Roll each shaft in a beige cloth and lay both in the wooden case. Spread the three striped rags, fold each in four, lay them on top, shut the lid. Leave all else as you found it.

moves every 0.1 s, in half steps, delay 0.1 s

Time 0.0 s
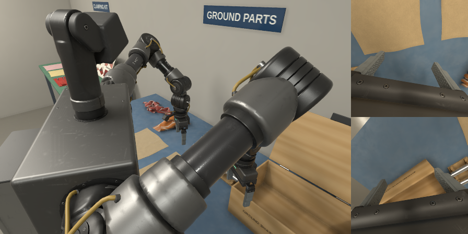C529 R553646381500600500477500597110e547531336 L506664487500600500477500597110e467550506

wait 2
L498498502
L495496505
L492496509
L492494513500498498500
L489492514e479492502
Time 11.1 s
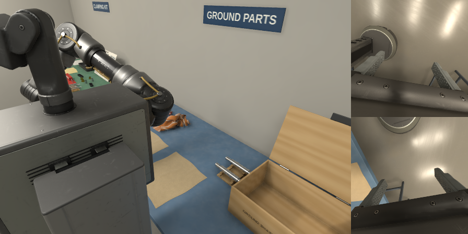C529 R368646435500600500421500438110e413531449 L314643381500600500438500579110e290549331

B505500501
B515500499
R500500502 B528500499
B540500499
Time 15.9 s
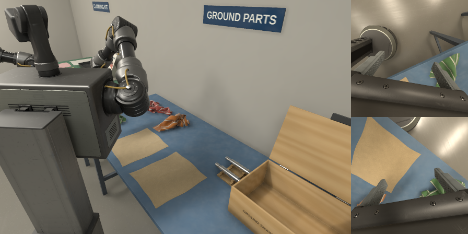C529 R407646521500600500401500512110e444531501 L330643521500600500512500599110e275549499

B500500410
B500500412
B500500414
B500500417
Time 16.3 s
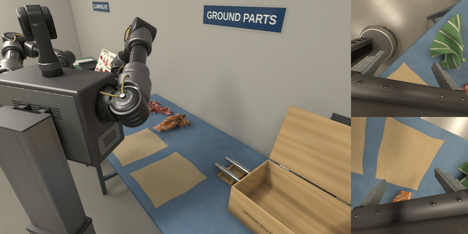C529 R435646515500600500407500537110e466531486 L361643535500600500537500593110e302549527

B500500420
B500500423
B500500427
B500500432
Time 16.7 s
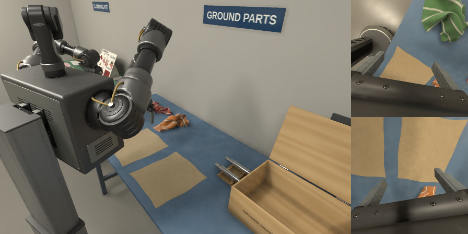C529 R458646504500600500418500557110e483531468 L390643540500600500557500582110e332549546

B500500437
L498498500 B500500444
B500500450
L496500499 B500500456
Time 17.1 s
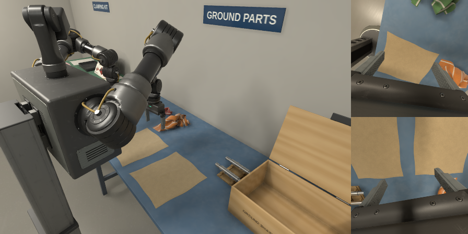C529 R474646492500600500429500570110e493531452 L414643539500600500570500571110e358548556

B500500461
B500500469
B500500476
R498500502 B500500484
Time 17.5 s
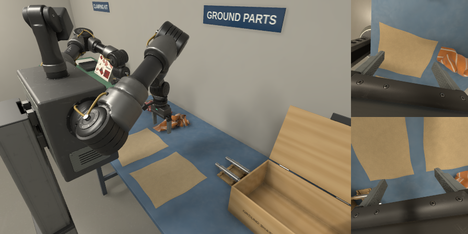C529 R483646483500600500436500577110e497531441 L427643537500600500577500564110e375549559

L496500501 B500500491
hold
R498498502
hold
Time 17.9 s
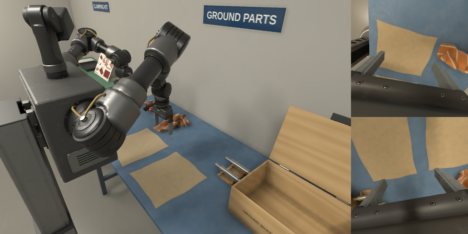C529 R484646482500600500438500579110e498531438 L430643536500600500579500562110e380549560

hold
hold
R513504494500508500500e522510492
R529506487500516500494e544522483
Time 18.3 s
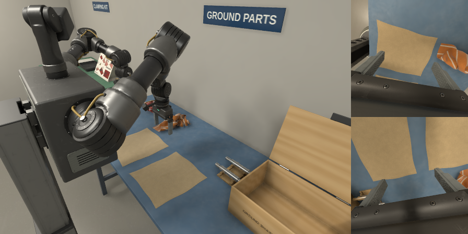C529 R484646482500600500438500579110e498531438 L430643536500600500578500562110e380549560

R548512480500526500500e564534473
R561514474500532500489e565532467
R570518470500536500500
R570516470500538500496
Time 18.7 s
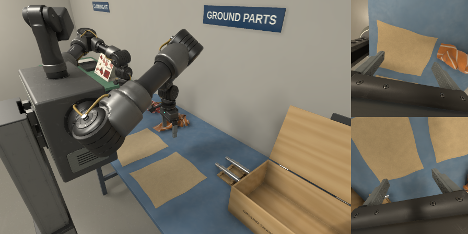C529 R494648478500600500454500589099e508537434 L430643536500600500578500562110e379549560

R568518470500538500500
R568516470500538500495e549526462
R570516470500538498500e552532459
R572518470500540500496e555540453
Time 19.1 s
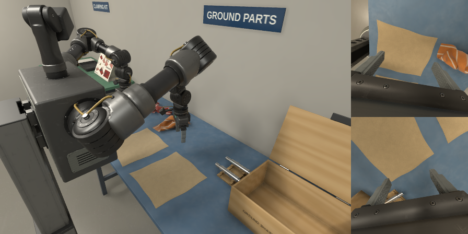C529 R508652472500600500479500598090e518541426 L429643537500600500578500562110e379549560

R572518470500538500500e549538456
R572518470500540500495
R570516470500538498500e540534456
R570518470500538498496e539536454
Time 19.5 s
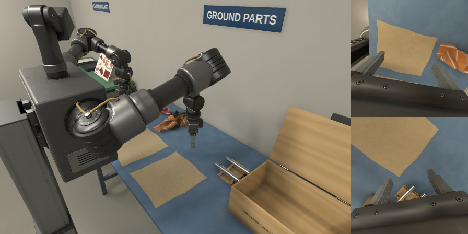C529 R522655466500600500506500600081e528548417 L430643536500600500578500562110e379549560

R570518470500538500500
R570518472500538500495
R570516470500538500500e527536462
R568516470500538500496e525536464
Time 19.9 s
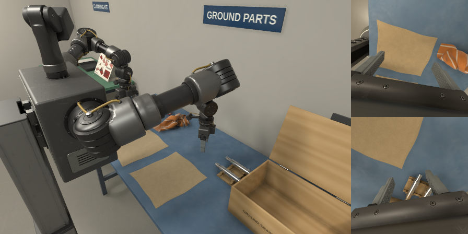C529 R536659460500600500532500595072e535554409 L430643536500600500578500562110e379549560

R570518470500540500500e520532469
R570518470500538498495e514526476
R570518470500538498500
R570518470500538498496
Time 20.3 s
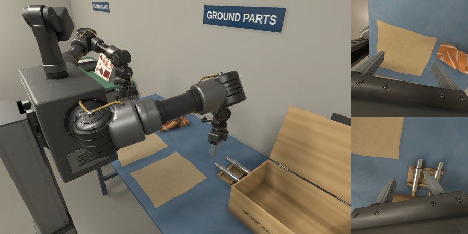C529 R550662454500600500556500583063e539561403 L430643536500600500578500562110e379549560

R566526473500538500500
R557538476500534500500
R544554481500526500500e505558497
R529562485500518498497e504560499
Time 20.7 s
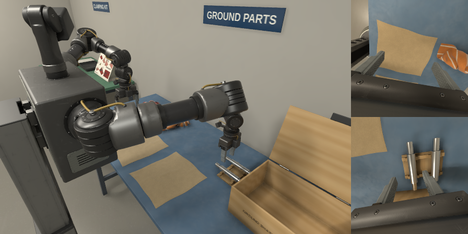C529 R563669449499600500574500567059e541567400 L430643536500600500578500562110e379549560

R516558489500512498500e502552500
R509542494500508498500
R505524497
R502506500
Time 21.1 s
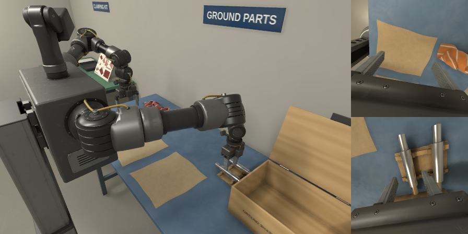C529 R566679447500600500580500561056e541577400 L430643536500600500578500562110e379549560

hold
hold
hold
R500514500500500500497
R500528500500500500491
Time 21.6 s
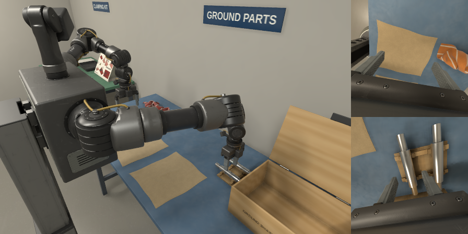C529 R566679447500600500580500561056e541578400 L430643536500600500578500562110e379549560

R500546500
R502550500500500500495
R500550498
R500538500
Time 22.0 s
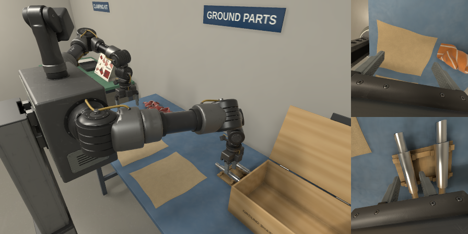C529 R566687447500600500580500561044e539584402 L430643536500600500578500562110e379549560

R500522500
hold
R500500500
hold
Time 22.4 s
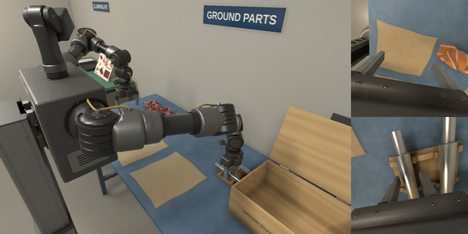C529 R566692447500600500579500561044e538588404 L430643536500600500578500562110e379549560

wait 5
R500500498500500500460
R500500498500500500460
R500500500500500500460
R500500500500500500463
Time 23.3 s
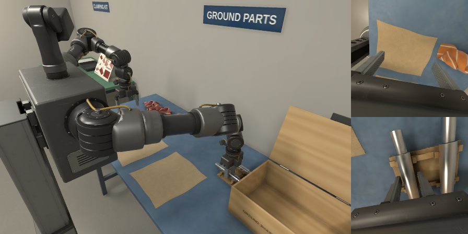C529 R566692447500600500579500561030e538588403 L430643536500600500578500562110e379549560

hold
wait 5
R500486500
R500470500
R500450502
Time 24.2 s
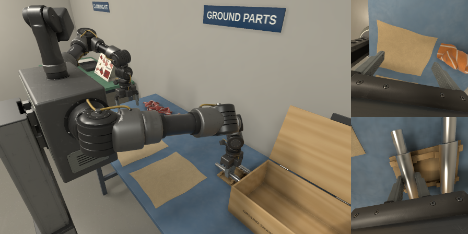C529 R566692447500600499579500561027e538587403 L430643536500600500578500562110e379549560

R492444501
R473446505
R450462509
R426480515
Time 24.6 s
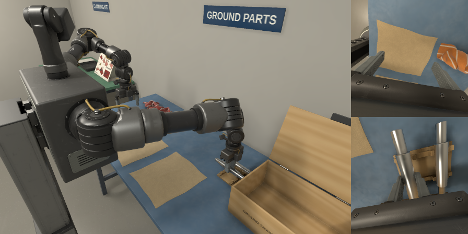C529 R564683447500600500580500561027e540580400 L430643536500600500578500562110e379549560

R409494518
R400500523
R396500522
R392500523
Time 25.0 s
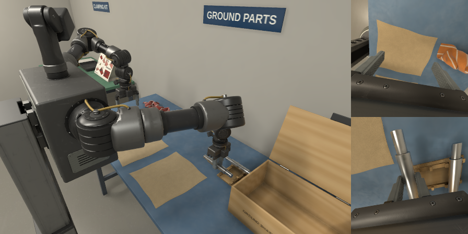C529 R548682451501600500580500561027e541578400 L430643536500600500578500562110e379549560

R393502521
R395502522
R396502522
R397502520
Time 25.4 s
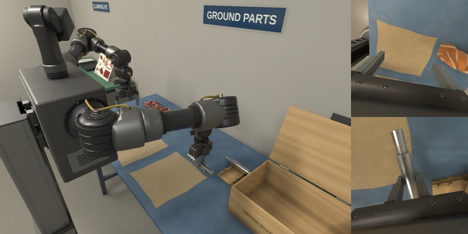C529 R527683455501600500580500561027e538581405 L430643536500600500578500562110e379549560

R399502521
R411506519
R428514514
R454532508
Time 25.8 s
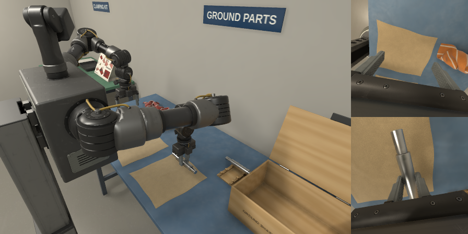C529 R508684459500600500580500561027e534584414 L430643537500600500578500562110e379549560

R477542504
R494542499
R498532498
R500516500
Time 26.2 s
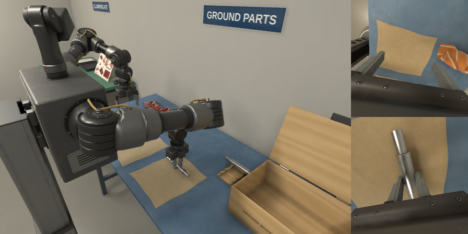C529 R502692461500600499579500561027e530591418 L430643537500600500578500562110e379549560

R498504500
hold
hold
hold
